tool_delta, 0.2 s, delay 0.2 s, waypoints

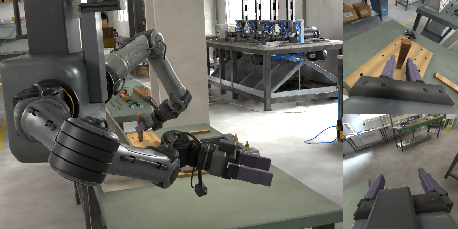R 188 362 1090, 96 26 -14, -15 0 -99, 94. L -161 498 2189, -61 50 62, 72 0 70, 32. Base. Camera 575, -1 20 98, 100 6 0

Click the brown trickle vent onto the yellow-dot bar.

R500500500501499500500 L498501501500500500468 B500500500
